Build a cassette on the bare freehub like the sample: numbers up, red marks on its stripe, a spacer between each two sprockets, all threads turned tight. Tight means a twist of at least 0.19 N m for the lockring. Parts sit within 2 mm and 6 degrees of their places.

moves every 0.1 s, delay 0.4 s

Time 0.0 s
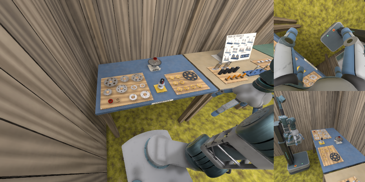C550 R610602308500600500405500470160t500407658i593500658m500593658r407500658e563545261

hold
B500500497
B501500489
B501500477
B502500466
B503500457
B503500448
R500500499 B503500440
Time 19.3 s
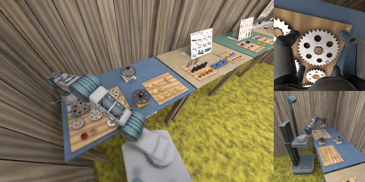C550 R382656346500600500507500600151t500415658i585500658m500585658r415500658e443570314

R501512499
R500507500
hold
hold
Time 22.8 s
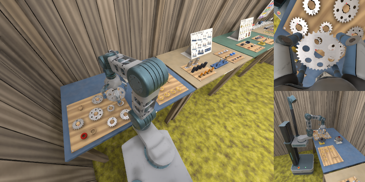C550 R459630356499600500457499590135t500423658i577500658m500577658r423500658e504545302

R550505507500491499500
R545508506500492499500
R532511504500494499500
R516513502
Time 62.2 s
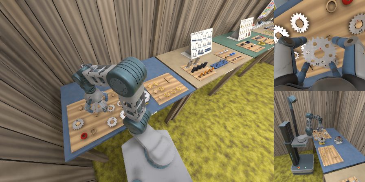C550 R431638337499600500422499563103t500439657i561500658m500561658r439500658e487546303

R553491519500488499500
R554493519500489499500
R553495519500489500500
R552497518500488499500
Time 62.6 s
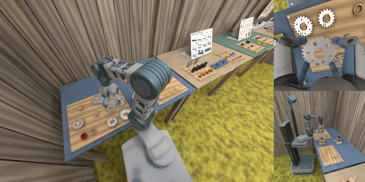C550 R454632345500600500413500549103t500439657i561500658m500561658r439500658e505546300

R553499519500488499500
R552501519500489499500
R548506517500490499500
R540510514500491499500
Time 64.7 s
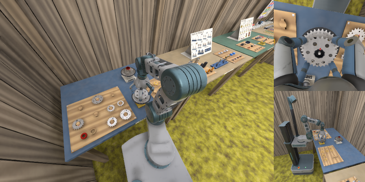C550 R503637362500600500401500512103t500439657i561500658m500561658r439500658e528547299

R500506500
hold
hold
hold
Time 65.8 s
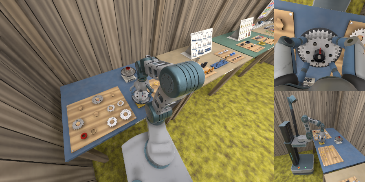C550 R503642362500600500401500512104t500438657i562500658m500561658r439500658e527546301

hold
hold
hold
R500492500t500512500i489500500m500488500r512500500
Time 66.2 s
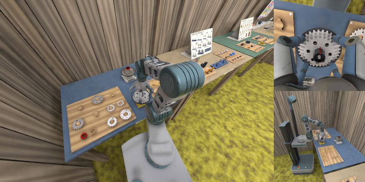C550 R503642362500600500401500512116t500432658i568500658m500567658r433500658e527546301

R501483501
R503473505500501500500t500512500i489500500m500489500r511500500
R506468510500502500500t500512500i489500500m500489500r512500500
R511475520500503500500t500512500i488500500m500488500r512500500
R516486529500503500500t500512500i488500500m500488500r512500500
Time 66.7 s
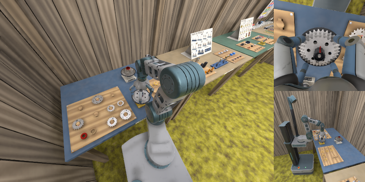C550 R503641362500600500401500512115t500433658i567500658m500567658r433500658e527546301

R520502537499503500500t500512500i488500500m500488500r512500500
R523514541500503500500t500505500i488500500m500488500r511500500
R524523542501504500500t500506500i494500500m500494500r506500500
R523527541501504500500t500501500m500498500r501500500
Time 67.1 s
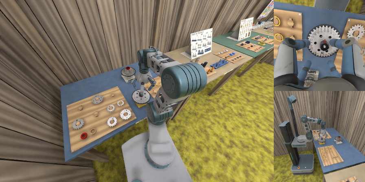C550 R506628369500600500401500515079t500452658i551500658m500550658r450500658e528546300

R521531539501504500500t500507499i492500498m500493498r508500498
R520533536501504500500t500501499i498500499m500498499r502500499
R518534532501503499500t500505499i492500498m500492498r508500498
R516533528501503499500t500499501i501500501m500501501r499500501
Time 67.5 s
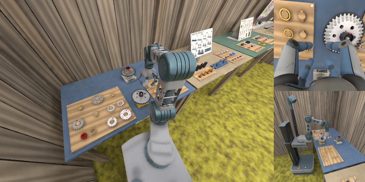C550 R516635386500600499402500520059t500461658i539500658m500539658r461500658e527546316

R510527518t500499501
R505518509501501500500i503500501r497500501
R501509503t500499500
Rm500501500
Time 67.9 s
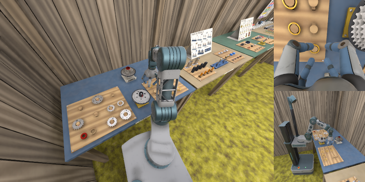C550 R524649400500600499403500525049t500465657i534500657m500534656r466500656e528550335

hold
hold
R500505500
R500511500
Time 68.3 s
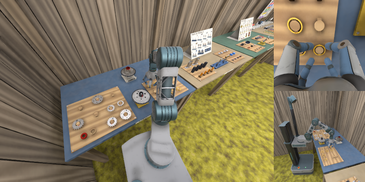C550 R526656404500600499404500527053t500464658i536500658m500536658r464500657e529553343

R500513500
R500512500
R500507499
R500502500
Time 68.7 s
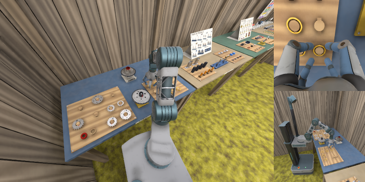C550 R526657404500600500404500527054t500464658i537500658m500537658r464500657e529554343

hold
hold
Rt500511500i488500500m500488500r511500500
Rt500503499i495500499m500495499r504500499
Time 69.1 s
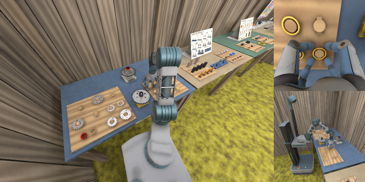C550 R526661404500600500404500527054t500464658i537500658m500537658r464500657e529555345

Rt500506498i492500497m500492497r508500497
Rt500505498i492500497m500492497r508500497
Rm500493498
Rr506500499
R500496500
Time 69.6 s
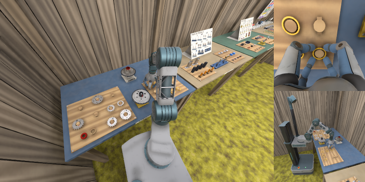C550 R526661404500600500404500527042t500469657i530500657m500530657r469500657e529555345

R500489500
R499477499r506500498
R499465498
R496458493
R490458483
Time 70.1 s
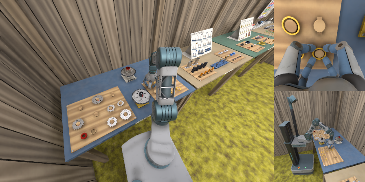C550 R526661404500600500404500527038t500471657i528500657m500528656r471500657e529555345

R484462472
R480468464
R478475459
R475481456
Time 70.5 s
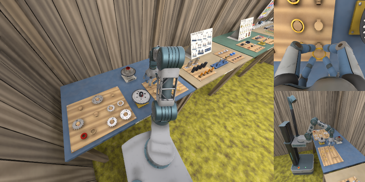C550 R526647403500600500404500527038t500471657i528500657m500528656r471500657e529551337

R474487454
R474492454
R476500457
R479508463
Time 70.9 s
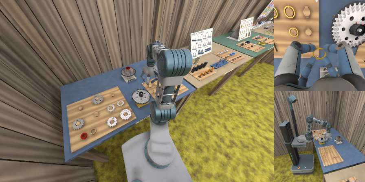C550 R518633389500600501404500527038t500471657i528500657m500528656r471500657e527546320

R485513473
R493515486
R498512496
R499506500
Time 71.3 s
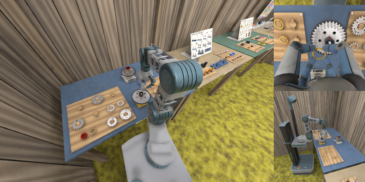C550 R507629370500600501404500527038t500471657i528500657m500528656r471500657e527546302

R500502500
hold
hold
hold
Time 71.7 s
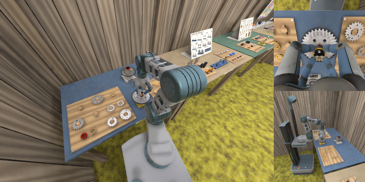C550 R503635362500600500404500527038t500471657i528500657m500528656r471500657e527547298

R500502500
R500504500
R500504500
R500503500
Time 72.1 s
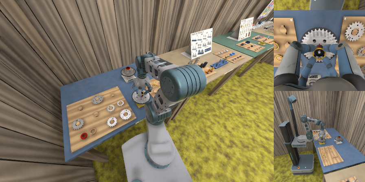C550 R503635362500600500404500527038t500471657i528500657m500528656r471500657e527547298

R500502500
hold
hold
R500504500
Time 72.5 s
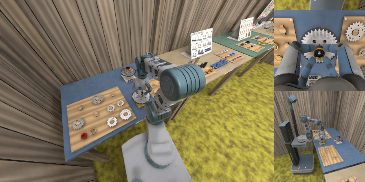C550 R503636362500600500404500527038t500471657i528500657m500528656r471500657e527547299

R500507500
R500508500
R500507500
R500504500
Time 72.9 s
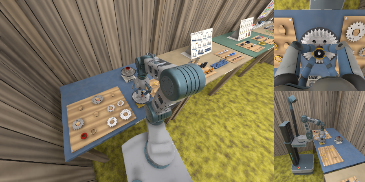C550 R503637362500600500404500527038t500471657i528500657m500528656r471500657e527547299

hold
hold
Rt500503500i496501499m500496499r505501499
Rt500501500i499500500m500499500r502500500
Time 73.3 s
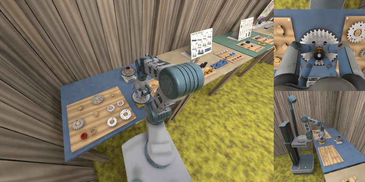C550 R503640362500600500404500527038t500471657i528500657m500528656r471500657e526546300

Rt500499500i501500500m500501500r499500500
Rt500497500i503500500m500503500r497500500
Rt500495500i505500500m500505500r495500500
Rt500494500i506500500m500506500r494500500
Ri505500500m500505500r495500500
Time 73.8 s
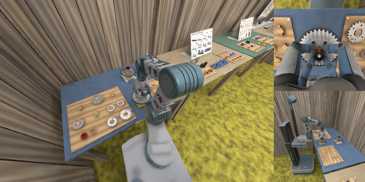C550 R503640362500600500404500527038t500471657i529500657m500528657r471500657e526546300

hold
Rt500499500i502500500m500502500r498500500
hold
hold
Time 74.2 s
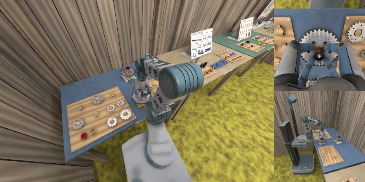C550 R503640362500600500404500527048t500466657i533500657m500533657r467500657e526546300

R500492500t500487500i513500500m500513500r488500500
R498483500t500476500i524500500m500524500r476500500
R491474500t500476500i524500500m500524500r476500500
R482469500500499500500
R467473501m500508500
R455482502500498500500
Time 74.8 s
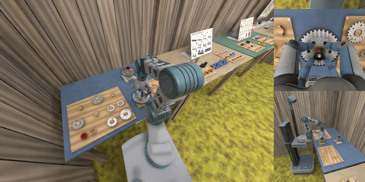C550 R503639362500600500404500527059t500461657i539500657m500539657r461500657e526547300

R447493502
R445500502500498500500
R445505502
R446509502500498501500
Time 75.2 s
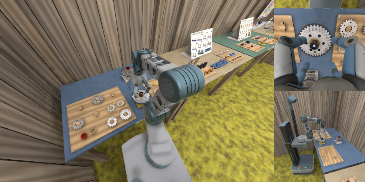C550 R495627362500600500403500526105t500437657i562500657m500561657r439500657e525547298

R447513502
R448515502500499501500
R448516502500499501500
R448518502500498501500
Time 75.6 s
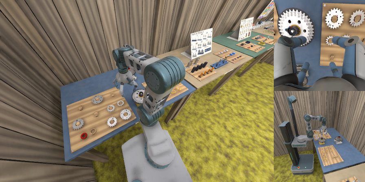C550 R472626363501600500403501524106t500437657i562500657m500563657r438500657e513545307

R449520502501498501500
R450522503
R451523503501499501500
R453525503500498501500
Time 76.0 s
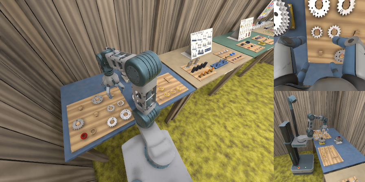C550 R449632364501600499402501522106t500437657i562500657m500563657r438500657e497546315

R456528502
R462529502501499501500
R476525502501499501500
R490518502
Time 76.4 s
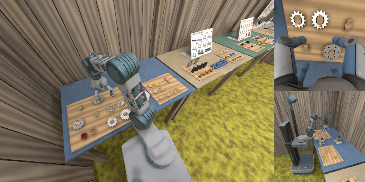C550 R427642365501600500402501520106t500437657i562500657m500563657r438500657e479552322

R498509502
R500503501
hold
hold
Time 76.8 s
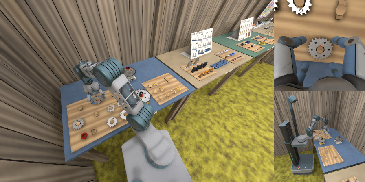C550 R411653365501600500401501517106t500437657i562500657m500563657r438500657e465560327

hold
hold
R500505500
R500510500
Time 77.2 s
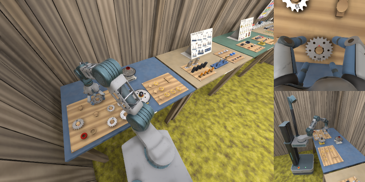C550 R410656366500600500402500517106t500437657i562500657m500563657r438500657e464561327

R500513500
R501512500
R501507500
hold
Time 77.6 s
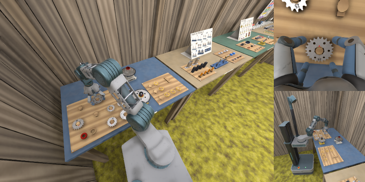C550 R410657366500600500402500517106t500437657i562500657m500563657r438500657e464561328

hold
Rt500506500i494500500m500494500r506500500
Rt500502500i497500500m500497500r502500500
Rt500505500i492500500m500492500r508500500
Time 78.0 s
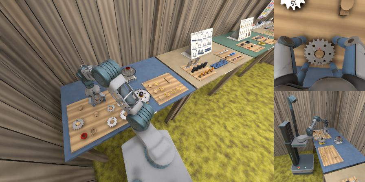C550 R411661366500600500402500517106t500437657i562500657m500563657r438500657e463563328

Rt500506500i491500500m500491500r509500500
Ri491500500m500491500r509500500
Rt500507499i491500499m500491499r509500499
R500499500
R500493500
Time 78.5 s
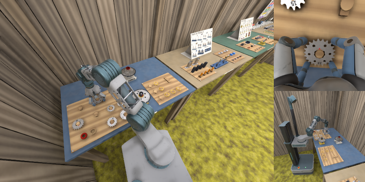C550 R411661366500600500402500517097t500441657i557500657m500557657r443500657e463563328

R500484500t500504500
R501473500
R503465500
R513464500500501500500
R526467499
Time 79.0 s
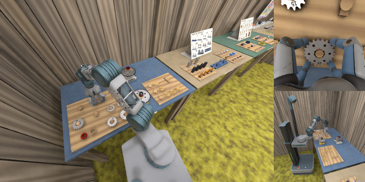C550 R411660366500600500402500517091t500445657i555500657m500555657r445500657e463562328

R538472499500501500500
R545476498500501500500
R549481498499502499500
R550484498499502499500
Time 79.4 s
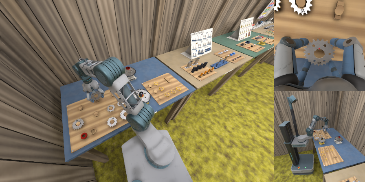C550 R413647366500600500402500518091t500445657i555500657m500554657r445500657e469558325

R550487498
R551489498500501499500
R551491498500502499500
R551492498
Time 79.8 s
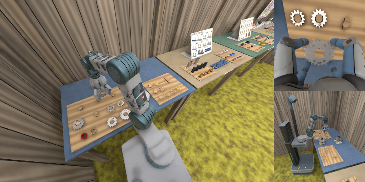C550 R431636365499600501402499520091t500445657i555500657m500554657r445500657e484550320

R552493498499502499500
R552494498
R552496498499502500500
R552498498
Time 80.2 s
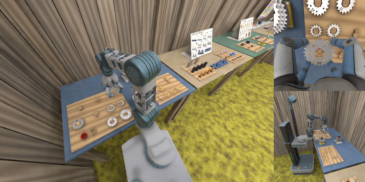C550 R453631364500600501402499522091t500445657i555500657m500554657r445500657e501546313

R552500498500501499500
R550503498500502499500
R544507499
R537510499
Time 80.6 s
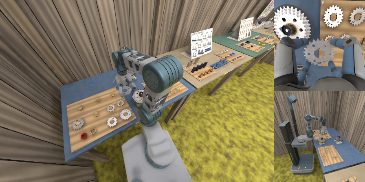C550 R476629363499600500403499525091t500445657i555500657m500554657r445500657e516546305

R522512499500501499500
R509512500
R502508500
hold
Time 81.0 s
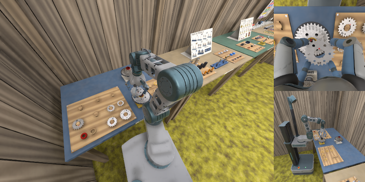C550 R497630362499600500404499527091t500445657i555500657m500554657r445500657e526547299

hold
hold
hold
hold
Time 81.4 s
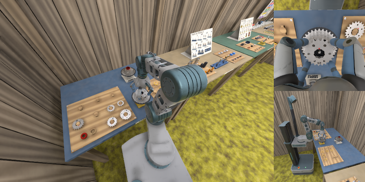C550 R503635362500600500404500527091t500445657i555500657m500554657r445500657e527547298

R499501500
R499503501
R500504501
R500504500
hold
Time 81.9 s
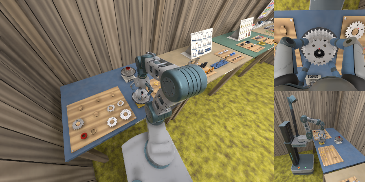C550 R503635362500600500404500527091t500445657i555500657m500554657r445500657e527547298

hold
hold
hold
R501501499
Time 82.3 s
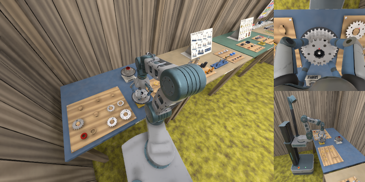C550 R503637362500600500404500527091t500445657i555500657m500554657r445500657e527547299

hold
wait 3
R500504500
R500508500
R500509500
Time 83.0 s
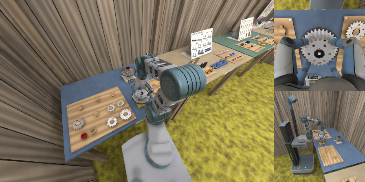C550 R503637362500600500404500527091t500445657i555500657m500554657r445500657e527547299

R500508500
R500505500
hold
hold
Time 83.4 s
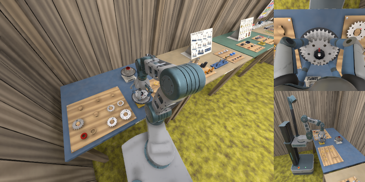C550 R503639362500600500404500527091t500445657i555500657m500554657r445500657e527547299

hold
Rt500502500i496501500m500496500r504501500
Rt500501500i499500500m500501500r499500500
Rt500498500i502500500m500502500r498500500
Rt500496500i504500500m500504500r496500500
Rt500492500i508500500m500507500r493500500
Rt500494500
Ri504500500
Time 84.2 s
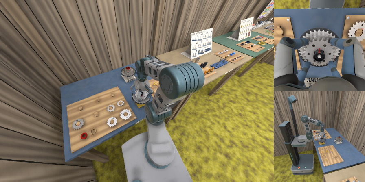C550 R503641362500600500404500527092t500444657i555500657m500555657r445500658e526546300

hold
hold
hold
R500492500t500512500i488500500m500488500r512500500
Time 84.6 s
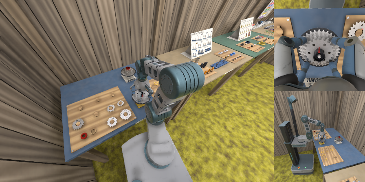C550 R503641362500600500404500527104t500438657i562500657m500561657r439500658e526546300

R502484501
R509479506t500512500i488500500m500488500r512500500
R518478513t500512500i488500500m500488500r512500500
R530486521t500512500i488500500m500488500r512500500
R540496527t500512500i488500500m500488500r512500500
